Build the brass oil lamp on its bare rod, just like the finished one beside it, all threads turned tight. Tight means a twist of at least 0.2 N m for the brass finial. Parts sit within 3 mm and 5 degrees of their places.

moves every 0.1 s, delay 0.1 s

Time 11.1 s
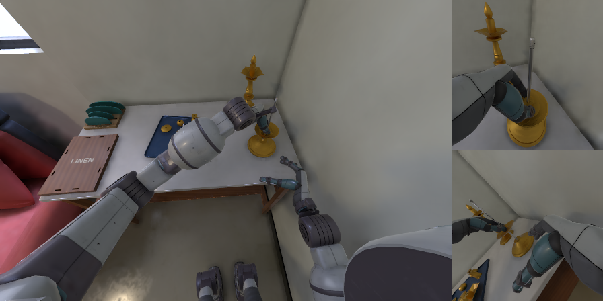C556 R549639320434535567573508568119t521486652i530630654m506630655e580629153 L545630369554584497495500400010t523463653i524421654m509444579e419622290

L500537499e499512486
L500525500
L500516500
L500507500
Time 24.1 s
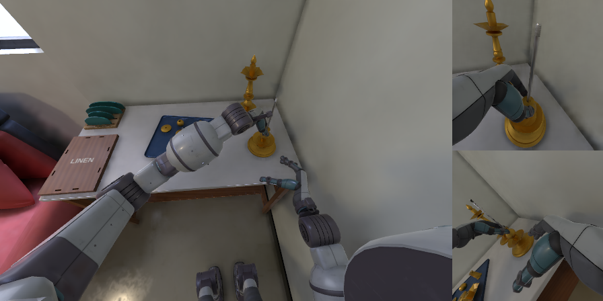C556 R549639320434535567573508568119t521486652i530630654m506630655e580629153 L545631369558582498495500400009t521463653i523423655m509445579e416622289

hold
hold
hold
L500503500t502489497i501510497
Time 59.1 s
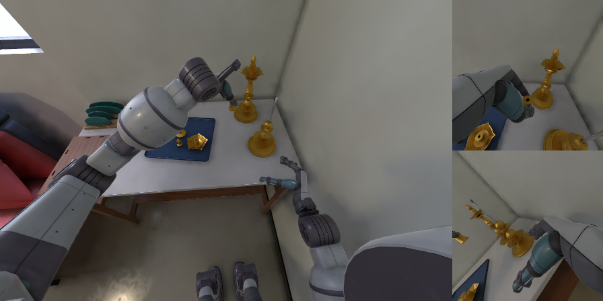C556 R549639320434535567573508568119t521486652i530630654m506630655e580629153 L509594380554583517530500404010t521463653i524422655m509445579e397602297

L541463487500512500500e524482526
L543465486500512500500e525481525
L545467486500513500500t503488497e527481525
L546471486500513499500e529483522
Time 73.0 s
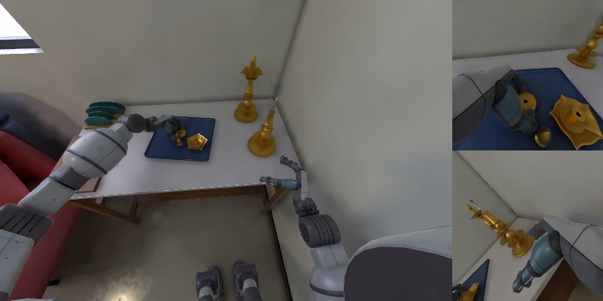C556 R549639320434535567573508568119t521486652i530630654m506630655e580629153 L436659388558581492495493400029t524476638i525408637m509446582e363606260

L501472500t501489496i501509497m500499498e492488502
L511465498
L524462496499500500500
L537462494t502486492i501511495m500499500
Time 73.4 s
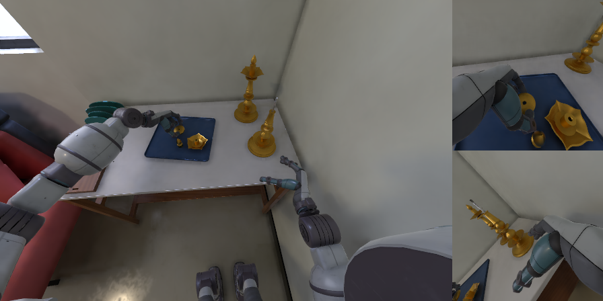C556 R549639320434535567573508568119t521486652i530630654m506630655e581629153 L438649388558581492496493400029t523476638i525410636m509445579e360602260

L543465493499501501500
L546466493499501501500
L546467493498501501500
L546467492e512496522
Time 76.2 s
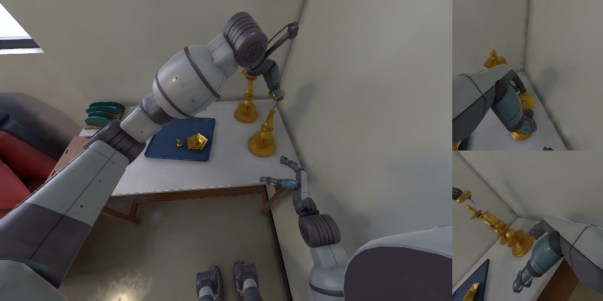C556 R549639320434535567573508568119t521486652i530630654m506630655e580629153 L547584369555582481491483402030t524477635i525409635m509444579e419589315

L501507501
L500507500
L499508500
hold
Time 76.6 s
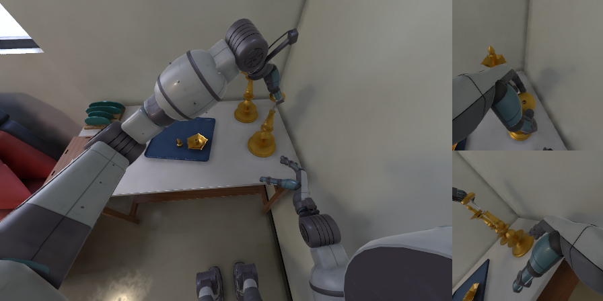C556 R549639320434535567573508568119t521486652i530630654m506630655e580629153 L548586369555582481491483402030t524477635i525409635m509444579e419590315

hold
hold
L499512501
L500524501
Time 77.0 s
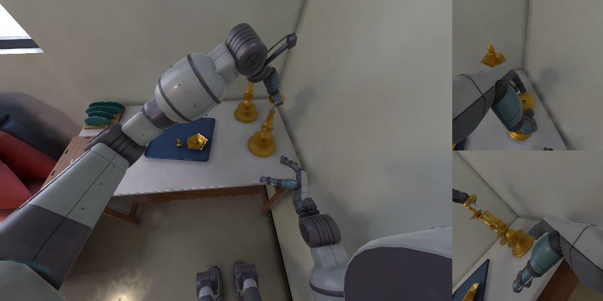C556 R549639320434535567573508568119t521486652i530630654m506630655e580629153 L548588369555582481491483402030t524477635i525409636m509444579e419590314

L499532501
L499528501
L499521500
L499515500e497505495
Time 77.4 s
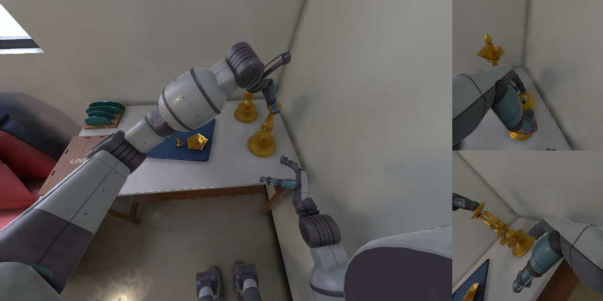C556 R549639320434535567573508568119t521486652i530630654m506630655e580629153 L548598369555582481491483402030t525477635i525409635m509444579e418596311

L499507501e497500498
hold
L499503500
hold
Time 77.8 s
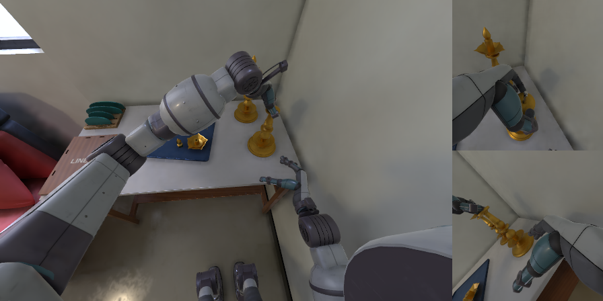C556 R549639321434535567573508568119t521486652i530630654m506630655e580629153 L548602369555582481491484402030t526477635i525409635m509444579e417598310

L500503501t499487496
Lt500489500i500505504
Lt500500512i498491516m500501504
Lt498518518i496469517m500502509
L500503500t495532515i498465510m500500509
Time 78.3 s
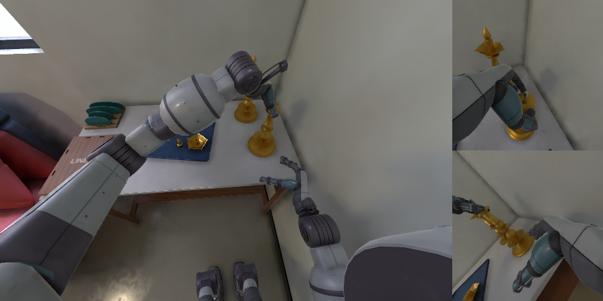C556 R549639321434535567573508568119t521486652i530630654m506630655e580629153 L548602369555582481491483402040t526481647i522396652m509445583e417598310

Lt498530506i500474501m500500508
Lt498520498i501490499m500500503
Lm500500504
Lm500500504
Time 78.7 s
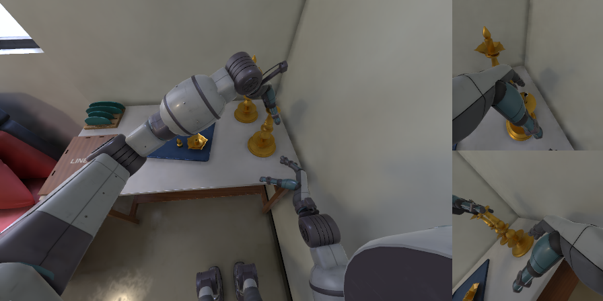C556 R549639321434535567573508568119t521486652i530630654m506630655e580629153 L548602369554582481491484402084t522512652i522370653m509446590e417598310

Lm499500505
Lm499500505
hold
Lm500499503
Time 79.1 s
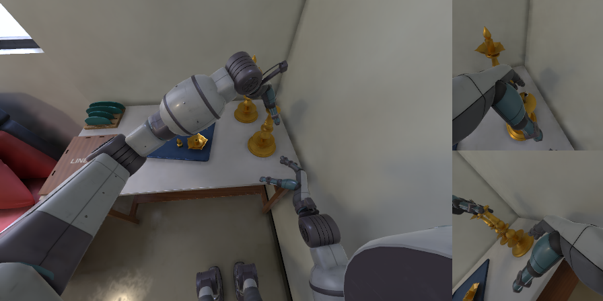C556 R549639321434535567573508568119t521486652i530630654m506630655e580629153 L547602369554582482491484402085t522513652i522370653m508446593e417598310

hold
Lm500499502
Lm500499501
hold
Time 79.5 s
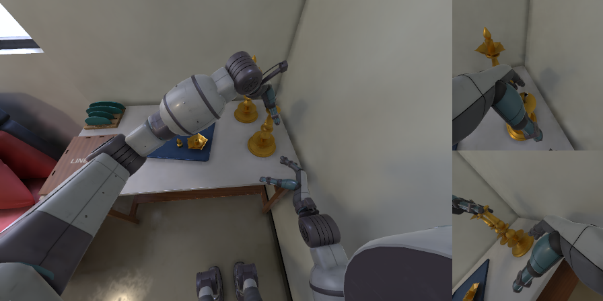C556 R549639321434535567573508568119t521486652i530630654m506630655e580629153 L547602369554582482491484402085t522513652i522370653m508446594e417598310

hold
Lm500499501
hold
hold
Lm501500501
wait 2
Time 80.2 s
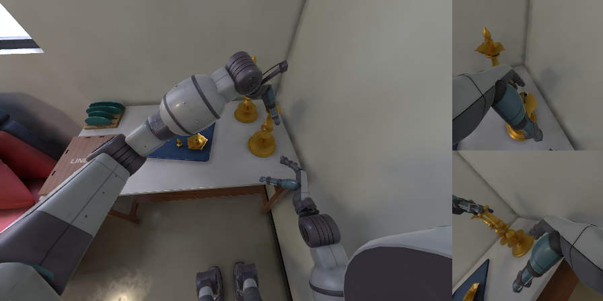C556 R549639321434535567573508568119t521486652i530630654m506630655e580629153 L548602369554582482491484402085t522513652i522370653m509445593e417598310

hold
L500501500t500498501i500503501m499500500
L496494501t500490502i500511502
L491485503t500487502i500514502
L486477505t499486501i499513501
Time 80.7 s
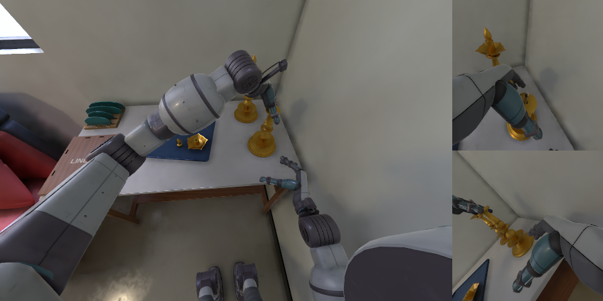C556 R549639320434535567573508568119t521486652i530630654m506630655e580629153 L546601369554582481491484402076t522508653i522378654m508446593e417597310

L482474506t499489500i499511500
L472477505500498500500t499490500i500510500
L463485504501495501500t500490500i500511500e472492494
L456502500502491501500t500490500i500504500e465502485
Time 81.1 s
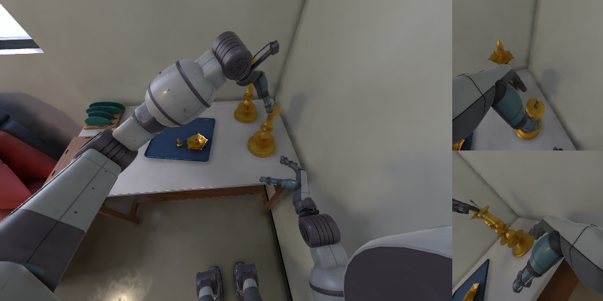C556 R549639320434535567573508568119t521486652i530630654m506630655e580629153 L537591372555582483493484402053t521493654i521393655m508446593e412593311

L454518497502488501500t500498500i500504500e463511477
L454530494502487501500t500498500i500503500
L454530494502487501500t500498500
L454530494502487501500t500496500i500504500m500500499
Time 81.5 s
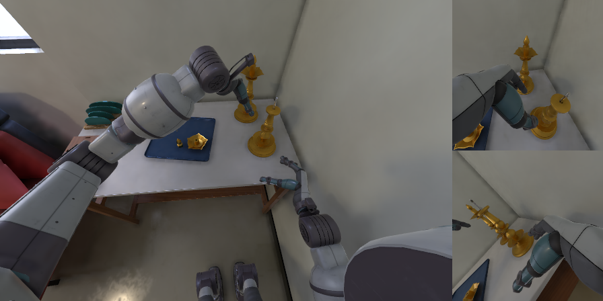C556 R549639320434535567573508568119t521486652i530630654m506630655e581629153 L519598371556583495510487401045t521487654i521399655m508446593e398596302

L455530494502487502500t500501500i500501500m501500500
L455529494502488502500t500499500m501500500e469511467
L455529494502488502500m500500501e470509466
L454529494502487501500m499500500e472509465
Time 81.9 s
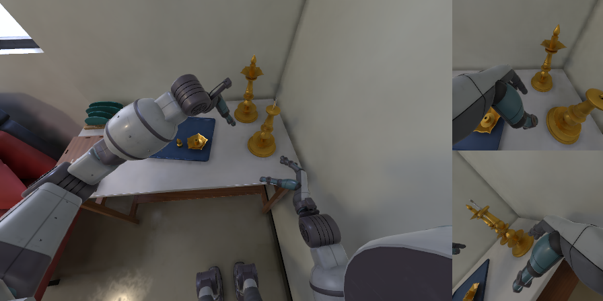C556 R549639320434535567573508568119t521486652i530630654m506630655e581629153 L499610369554584507527491404042t521485654i521400655m509446593e384603288

L455530494502487501500e474510464
L455530494502487501500e476509464
L455529494503487502500e478508465
L455530494503487502500e480507465
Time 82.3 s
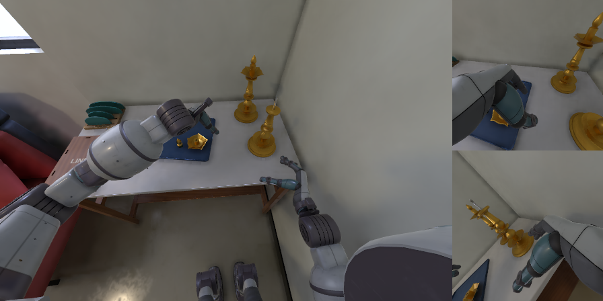C556 R549639320434535567573508568119t521486652i530630654m506630655e581629153 L480623367551584520545494411041t521485654i521400655m508446593e373607273

L455530495502487501500e482505466
L456528495502487501500e484503467
L459527495502487502500e486503470
L466523495502490502500e489503476
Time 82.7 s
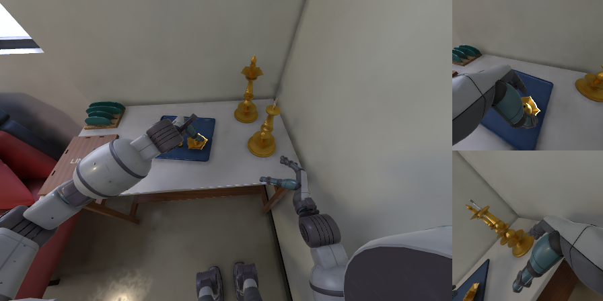C556 R549639321434535567573508568119t521486652i530630654m506630655e581629153 L462634366544584531560498420041t521485654i521400655m508446593e365609259

L475518497501492501500e492502482
L486510498
L495502500
hold
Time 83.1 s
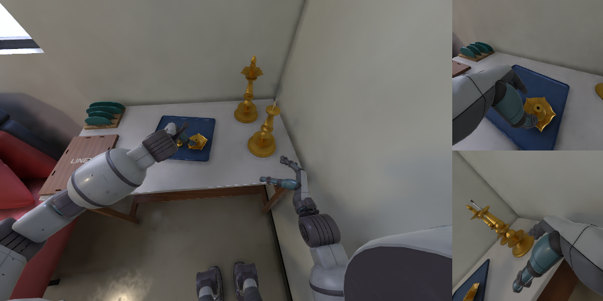C556 R549639321434535567573508568119t521486652i530630654m506630655e580629153 L452640365541584536567499426041t521485654i521400655m508446593e361610251

hold
L505507503t500499500i500502500
L509515506t500496500i500505500
L511519507
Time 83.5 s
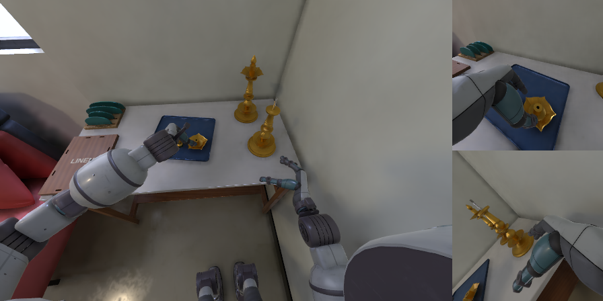C556 R549639321434535567573508568119t521486652i530630654m506630655e580629153 L454642365540584536567499426041t521484654i521401655m508446593e362610251

L510517508t500496500i500505500
L509516507501500500500t500496500i501506500
L508515506t500496500
L507513505t500496500i501506500e507505504
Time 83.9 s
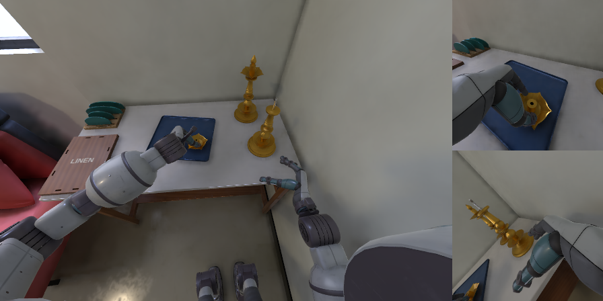C556 R549639321434535567573508568119t521486652i530630654m506630655e580629153 L458650369540584536567500426031t521479654i522408655m508446593e368616253

L506511505t500495500i500506500
L503507503t500495500i500506500
Lt500495500i500506500
Lt500496500i501506500
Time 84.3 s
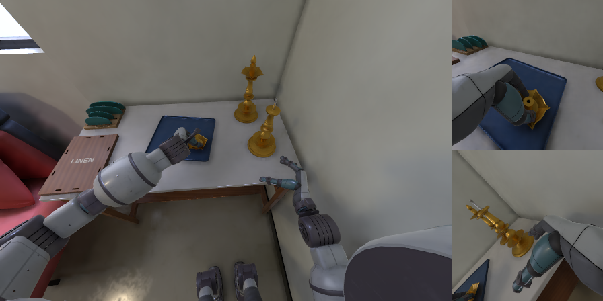C556 R549639321434535567573508568119t521486652i530630654m506630655e580629153 L459653370540584537567500426022t522473654i523414655m508446593e369617254

Lt500496500i501506500
Lt499496500i500506500
Lt499495500i499501500
Lt500495500
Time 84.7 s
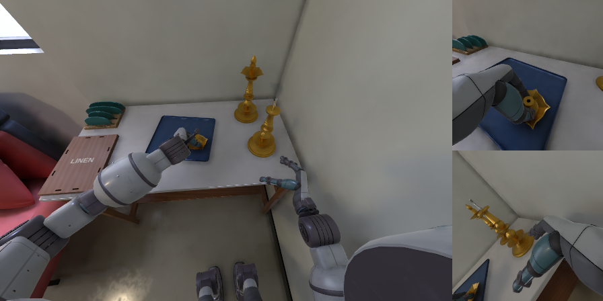C556 R549639320434535567573508568119t521486652i530630654m506630655e580629153 L459653370540584537567500426014t522468654i523420655m508446593e369617254

Lt500499500i500503500
Lt500495498i501509498m500500499
Lt500490497i502514496m501501496
Lt501486496i502516495
Li502514496m500500496
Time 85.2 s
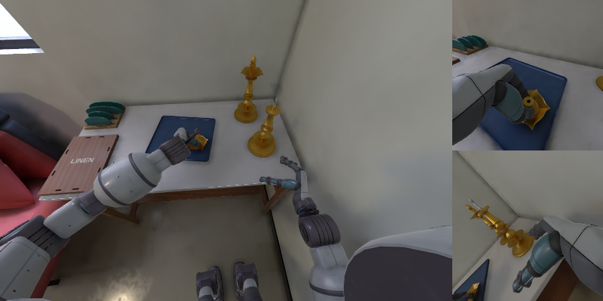C556 R549639320434535567573508568119t521486652i530630654m506630655e580629153 L459653370540584537567500426011t521466653i523423655m509446591e369617254

Lt502486497m500500496
Lm500500496
L500499500m500500496
L500494500
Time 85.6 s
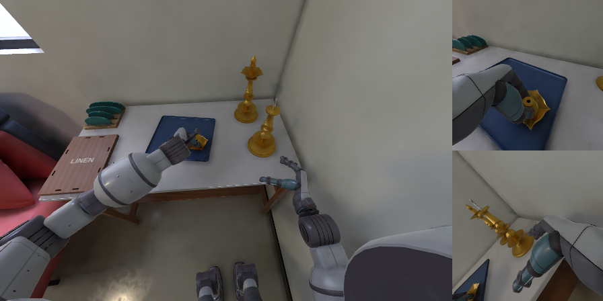C556 R549639321434535567573508568119t521486652i530630654m506630655e580629153 L459653370540584537567500426010t521465653i523423655m509446586e369617254

L500487500m500500496
L500479500
L501472500m500500496e497492509
L508465500500502500500e498490515
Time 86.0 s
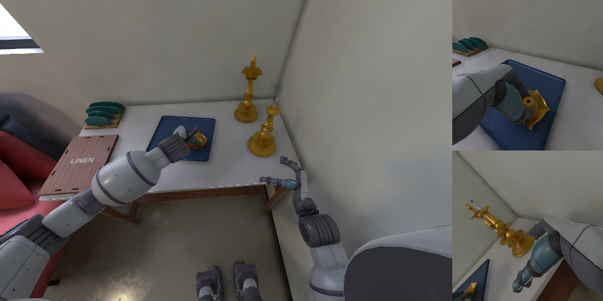C556 R549639320434535567573508568119t521486652i530630654m506630655e580629153 L460649370540584537567500426010t521465653i523423655m509446582e369616254

L517460500500505500500m500499498e502490520
L527458501500507500500e507491525
L533457501500509500500e511491529
L537458501499510500500e514491531
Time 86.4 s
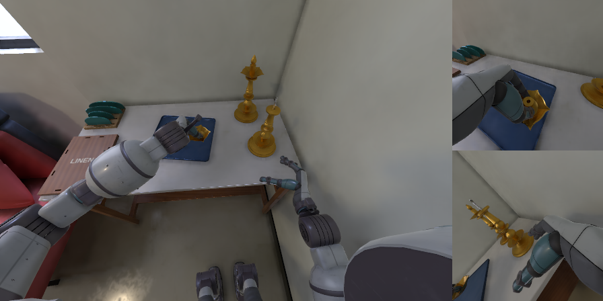C556 R549639320434535567573508568119t521486652i530630654m506630655e580629153 L468631370543584534562500422011t520465653i523423655m509445579e371611265

L537458500499510500500e515490532
L537458500500510500500e516489532
L536459500500510500500e517489532
L537458501500510500500e519487533
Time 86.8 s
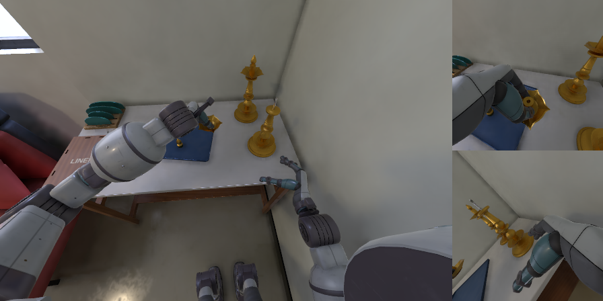C556 R549639320434535567573508568119t521486652i530630654m506630655e580629153 L483615370547584527550500414011t520465653i523423655m509445579e378607278

L537458501500511500500t504486497m500499500e521486533
L538460501500511500500e522485533
L539461500500511499500e523484533
L540461500500511499500e525482533
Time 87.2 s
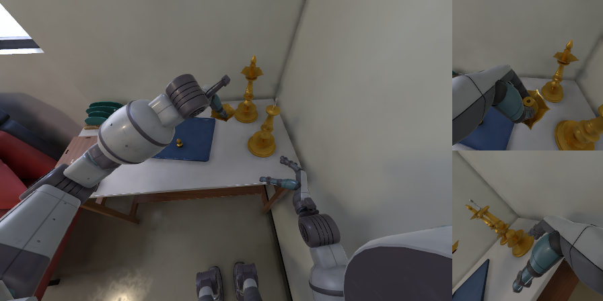C556 R549639320434535567573508568119t521486652i530630654m506630655e580629153 L499598370550584520537500407011t521465653i523423655m509444579e387601292

L540462501500511500500e527482532
L542464501500511500500e530481531
L543465501500511500500e531481529
L544466501500512499500e531480527
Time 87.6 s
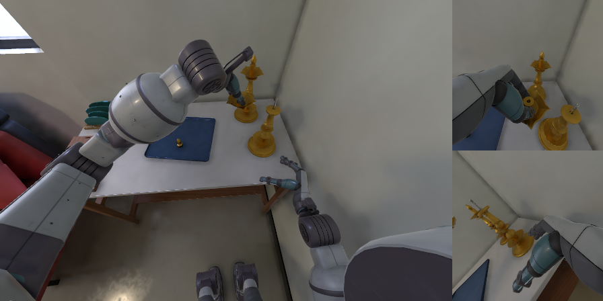C556 R549639320434535567573508568119t521486652i530630654m506630655e580629153 L514585369552584513524500403011t521465653i523423655m509444579e396595302

L544468501500512499500e532481525
L546480500500512499500e533486521
L547492500500512500500e532493516
L539505500500511500500e524501509
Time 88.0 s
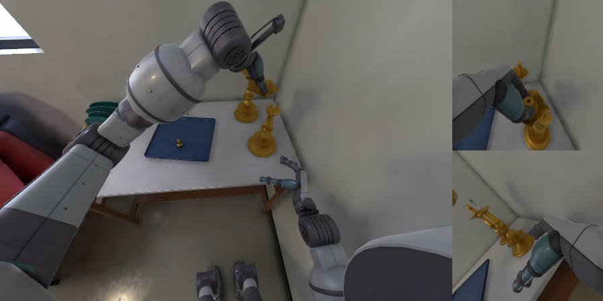C556 R549639321434535567573508568119t521486652i530630654m506630655e580629153 L532573370554584504507500400011t522465653i523423655m509444579e410588313

L527511501501508499500e515505503
L512510501
L503503500
hold
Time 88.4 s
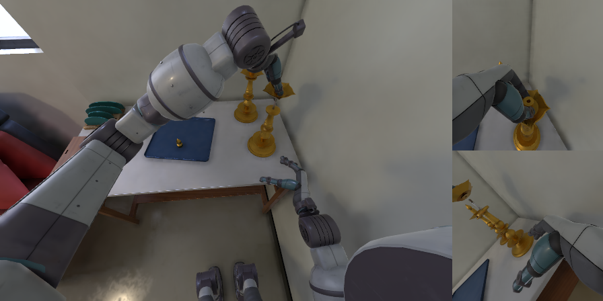C556 R549639320434535567573508568119t521486652i530630654m506630655e580629153 L545576369554584498495500400011t522465653i523423655m509444579e417588315

hold
L500504500
L500507500
L500509500
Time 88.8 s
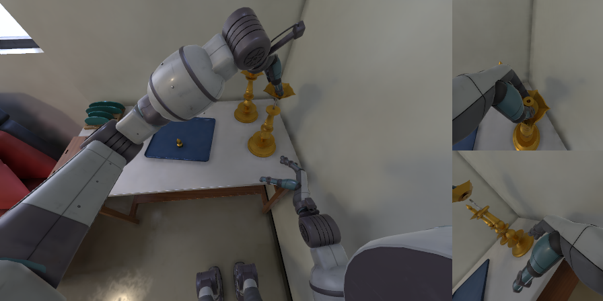C556 R549639320434535567573508568119t521486652i530630654m506630655e580629153 L545576369554584498496500400011t522465653i523423655m509444579e417588315

L500508501
L500508501
L500508500
L500506501
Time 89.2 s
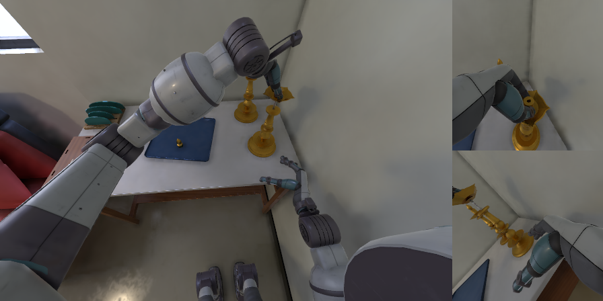C556 R549639320434535567573508568119t521486652i530630654m506630655e580629153 L545581369554584498496500400011t523465653i523423655m509444579e417591313

hold
hold
hold
L500509500
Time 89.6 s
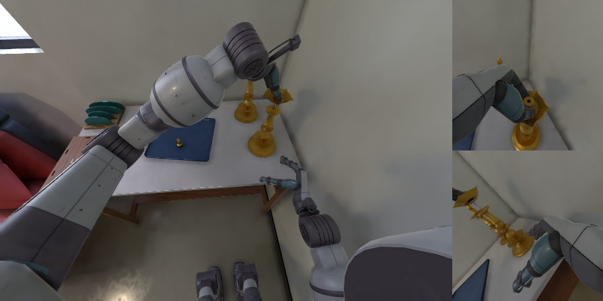C556 R549639320434535567573508568119t521486652i530630654m506630655e580629153 L545582369554584498496500400012t522466653i523423655m509444579e417592313

L500518500
L500523501
L500519501e497508494
L500516500e497506495
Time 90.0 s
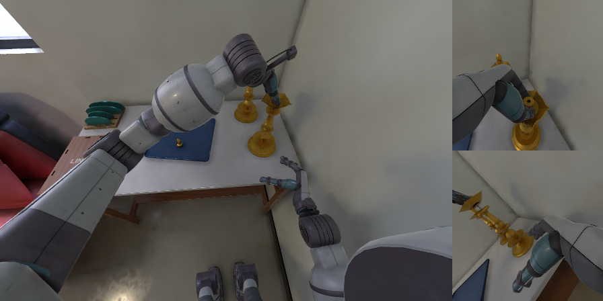C556 R549639320434535567573508568119t521486652i530630654m506630655e581629153 L545589369554584498496500400012t522466653i524423655m509444579e416596310

L501511501e498504496
L501506501
hold
hold
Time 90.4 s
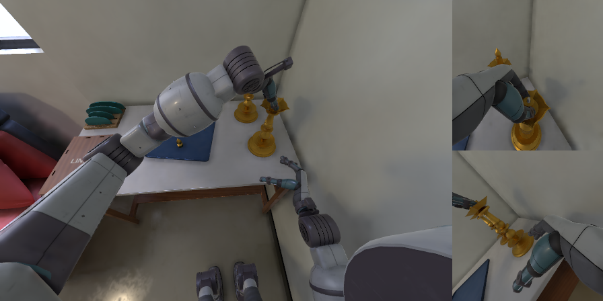C556 R549639321434535567573508568119t521486652i530630654m506630655e580629153 L545592370555584498496501400012t523466654i524423655m509444579e415597310

hold
hold
L501502500t500489497i501510497
L500501500t500496499i500503499
L500500500t500501500i500499500
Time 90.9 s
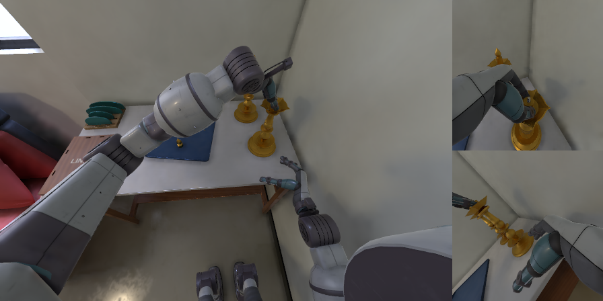C556 R549639321434535567573508568119t521486652i530630654m506630655e580629153 L545592370555584498496501400012t523466654i524423655m509444579e415597309

L499499501
L497495500t500501500
L495491500i500499500
L493488500t500502500i499497500
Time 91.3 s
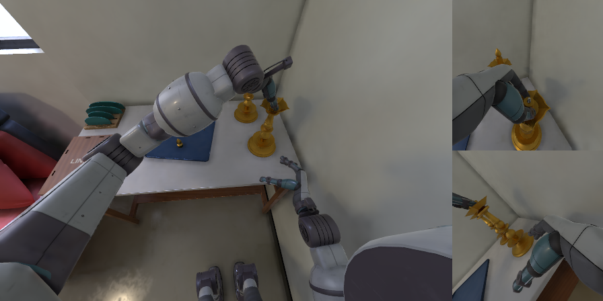C556 R549639320434535567573508568119t521486652i530630654m506630655e580629153 L544592370554584498496500400015t523468654i523422655m509444579e415597309

L492489501t500506500i499492500m500501503
L495493500t500508500i499489500m500501504
L498497500t499509500i498488500m500501509
Lt499505500m500501509
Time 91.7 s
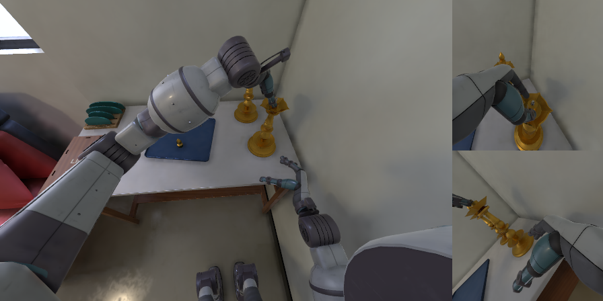C556 R549639321434535567573508568119t521486652i530630654m506630655e580629153 L542587370554584498496500400023t522473654i523414655m509445581e413595310

Lt499502500m500500507
Li500499500m500500505
hold
Lt500503501i501495501m499500507
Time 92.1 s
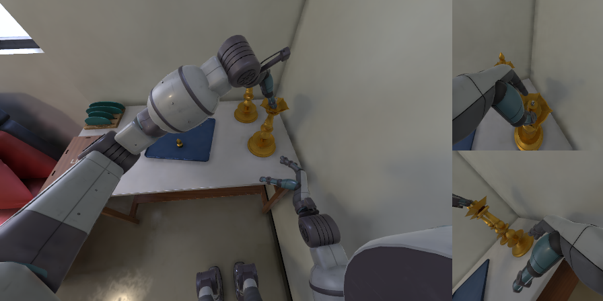C556 R549639321434535567573508568119t521486652i530630654m506630655e580629153 L542587370554584498496500400031t521478654i521407655m509446592e413595310

Lt500514501i501483501m499497524
Lt500526500i508472500m498471550
Lt500530498i508475499m500434554
Lt500523497i507485498m501436534
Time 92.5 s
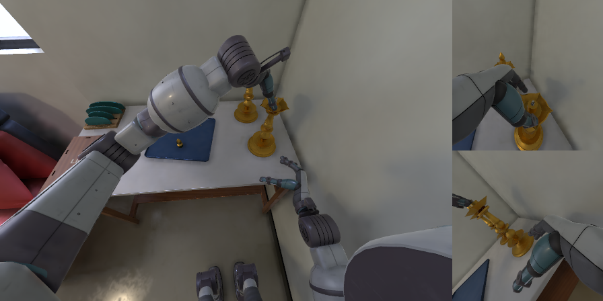C556 R549639321434535567573508568119t521486652i530630654m506630655e580629153 L542587370554584498496500400056t521491655i524389656m507441620e413595310

Li506491498m503457511
Lm502480500
Lm501490500
L499499500t500499501i500504501m500502500
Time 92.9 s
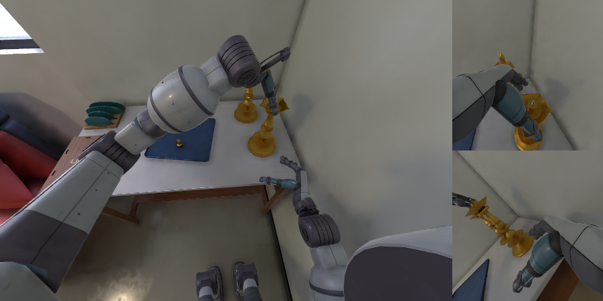C556 R549639321434535567573508568119t521486652i530630654m506630655e580629153 L542587370554584498496500400119t521514652i533371654m509375655e413595310

L495492500t500495502i500508501m500509500
L490484501t500492502i500510501m500511500
L484475501t500490501i500510500m500510500
L479473500t500489500i500510500m500510500e486483504
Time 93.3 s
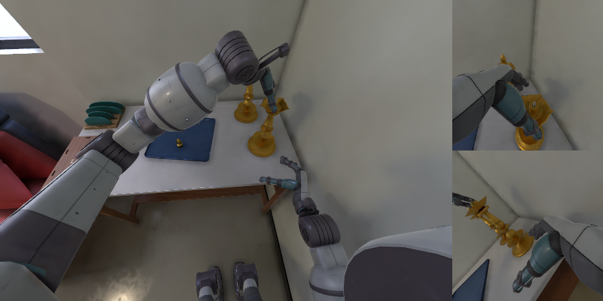C556 R549639321434535567573508568119t521486652i530630654m506630655e580629153 L539583370554584498496500400106t521508653i534380655m509381655e411592311

L470479500499499502500t500490500i500510500m500511500e479483501
L461491500499498504500t500490500i500510500m500511500e473488495
L457508500499497506500t500490500i500510500m500511500e470496488
L456523500499496508500t500490500i500510500m500505500e469501484
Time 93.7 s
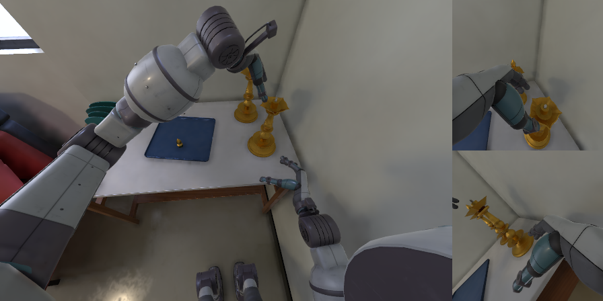C556 R549639320434535567573508568119t521486652i530630654m506630655e580629153 L526576370552586499498500400080t521495654i533394655m509395655e401587309

L456531499498495508500t500490500i500504500m500505500e469504481
L456532498498495508500t500497500i500503500e469504480
L456531498499495508500i500502499m500504499
L456531499499496509500m500501500
